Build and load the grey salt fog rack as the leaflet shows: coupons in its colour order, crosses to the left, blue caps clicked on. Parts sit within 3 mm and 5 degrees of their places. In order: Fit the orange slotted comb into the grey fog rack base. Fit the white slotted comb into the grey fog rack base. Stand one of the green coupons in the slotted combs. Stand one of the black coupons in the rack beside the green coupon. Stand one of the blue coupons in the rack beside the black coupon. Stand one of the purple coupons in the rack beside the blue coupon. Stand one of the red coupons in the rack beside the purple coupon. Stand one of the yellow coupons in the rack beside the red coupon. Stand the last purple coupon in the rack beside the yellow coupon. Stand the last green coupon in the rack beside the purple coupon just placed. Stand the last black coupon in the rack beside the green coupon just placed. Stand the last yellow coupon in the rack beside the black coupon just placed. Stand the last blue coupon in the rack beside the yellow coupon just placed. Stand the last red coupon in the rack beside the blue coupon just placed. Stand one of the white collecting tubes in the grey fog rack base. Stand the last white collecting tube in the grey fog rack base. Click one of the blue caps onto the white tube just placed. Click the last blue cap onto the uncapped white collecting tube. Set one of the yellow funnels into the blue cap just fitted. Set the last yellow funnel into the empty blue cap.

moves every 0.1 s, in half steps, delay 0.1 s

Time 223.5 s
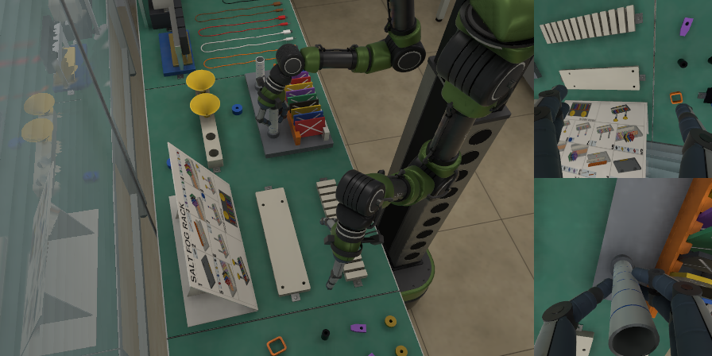C556 R503801510505600505583494556019t500482644i512519646m488519646e601746530 L535760373484596523499523403126t500575645i512426647m488426647e601751421

hold
hold
Rt500521491i500480492m500481492
R502500500t500507498i500493498m500493498
Rt500499500i500501500m500501500
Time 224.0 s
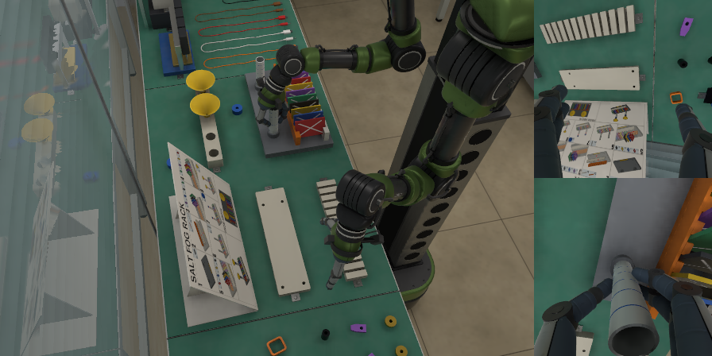C556 R503801509505600505583494556020t500482644i512519646m488519646e601746530 L535760373484596523499523403126t500575645i512426647m488426647e601751421

R502502500t500498500i500502500m500502500
Rt500498500i500503500m500503500
Rt500497500i500504500m500504500
Rt500486500i500513500m500513500
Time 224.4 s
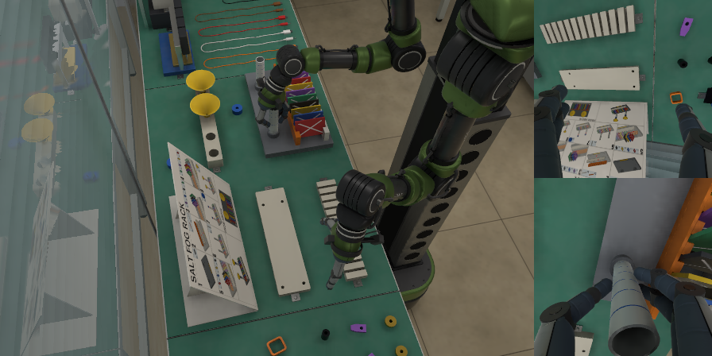C556 R503801509505600505583494556026t500479644i512522646m488522646e601746531 L535760373484596523499523403126t500575645i512426647m488426647e601751421

Rt500486501i500513500m500513500
Ri500509500m500509500
hold
R502490502t500494500i500505500m500505500
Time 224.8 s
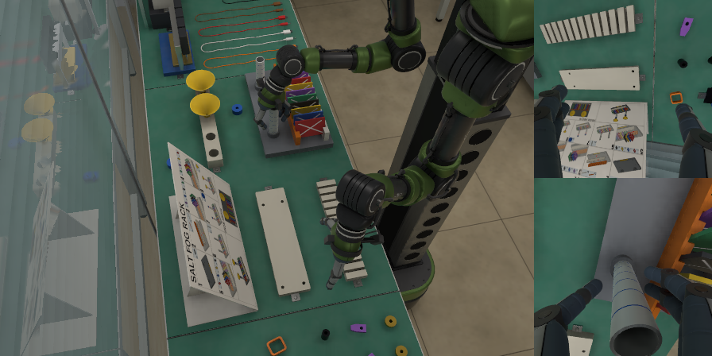C556 R503802509505600505583494556051t500466645i512534646m488534647e601746530 L535760373484596523499523403126t500575645i512426647m488426647e601751421

R502470502m500505500
R502448500t500496500i500504500
R500428500
R500416500
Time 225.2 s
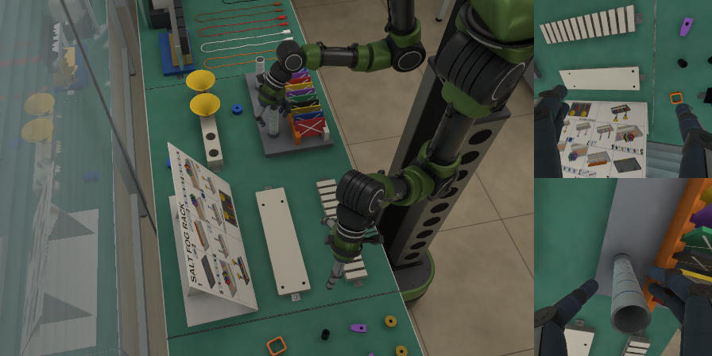C556 R503796509505600504583494556061t500461645i512538646m488538647e601746530 L535760373484596523499523403126t500575645i512426647m488426647e601751421

R500410500
R485416495501500494500
R448428482505498483500
R406452469506498477500
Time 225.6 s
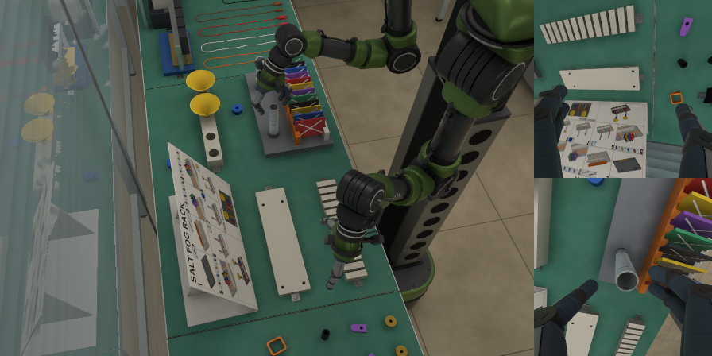C556 R502781509506600505583492556061t500460645i512539646m488539647e597747530 L535760373484596523499523403126t500575645i512426647m488426647e601751421

R375486459506498481500
R362516455502500490500
R360536454498500502500
R362544455495500507500
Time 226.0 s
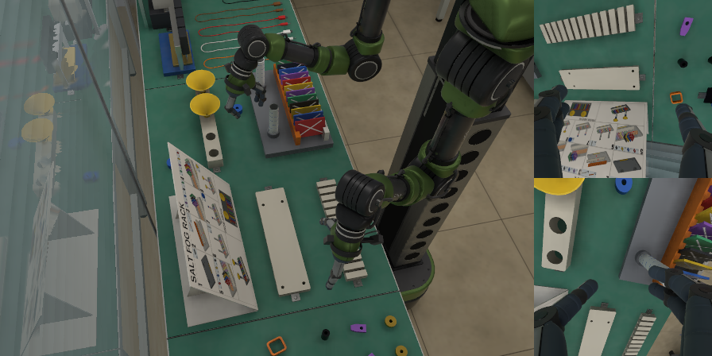C556 R481780502516598508581482556061t500460645i512539646m488539647e569751525 L535760373484596523499523403126t500575645i512426647m488426647e601751421

R364548455492500511500
R364552455492500513500
R362556455494502513500
R362558455493502515500
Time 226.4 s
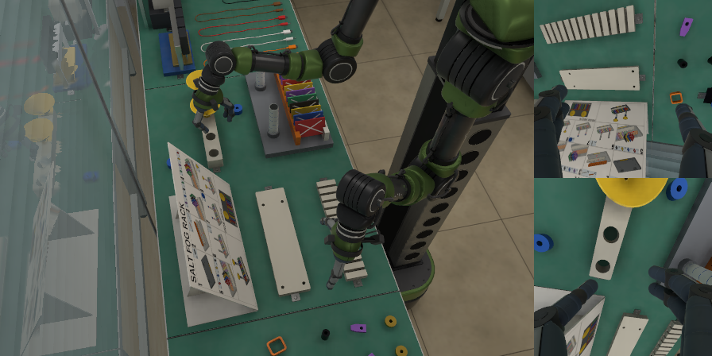C556 R457788494512599504582488557061t500460645i512539646m488539647e549748521 L535760373484596523499523403126t500575645i512426647m488426647e601751421

R364562455493502515500
R372570456495502515500
R383580461495504515500
R404584468498504514500
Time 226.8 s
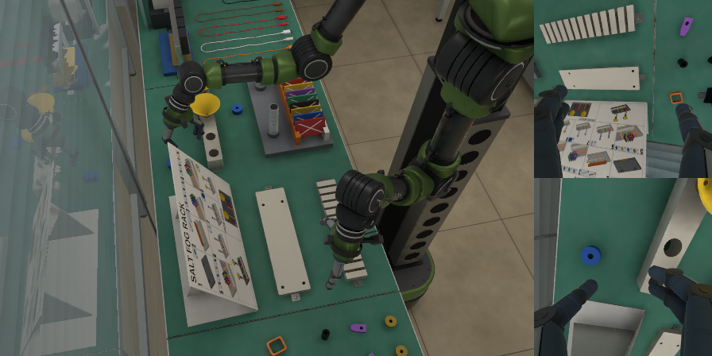C556 R433799486505600501583495556061t500460645i512539646m488539647e531741516 L535760373484596523499523403126t500575645i512426647m488426647e601751421

R436578480498506510500
R467560490499506506500
R488536498
R498516500499502504500
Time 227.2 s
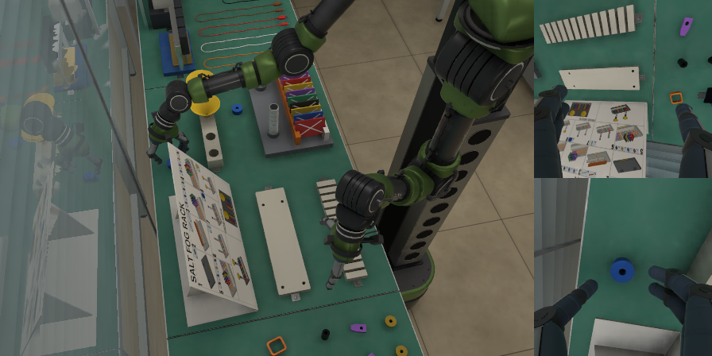C556 R421812482502600500585499553061t500460645i512539646m488539647e517732512 L535760373484596523499523403126t500575645i512426647m488426647e601751421

hold
hold
hold
R502514502t500503500i500498500m500497500
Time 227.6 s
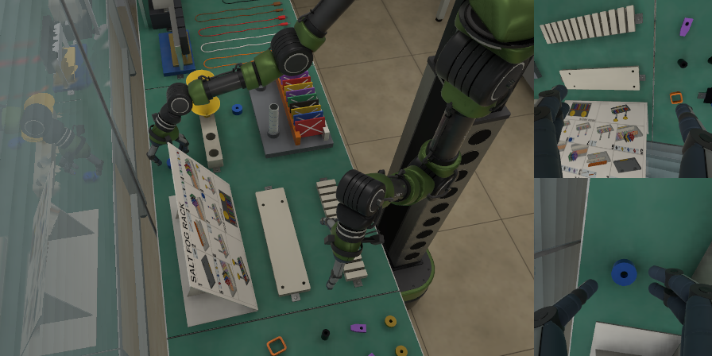C556 R421813482500600500585500553061t500460645i512539646m488539647e516731512 L535760373484596523499523403126t500575645i512426647m488426647e601751421

R502530502t500505500i500495500m500495500
R502536502t500505500m500495500
R504534503t500505500i500495500m500495500
R504524503500500502500t500505500i500495500m500495500
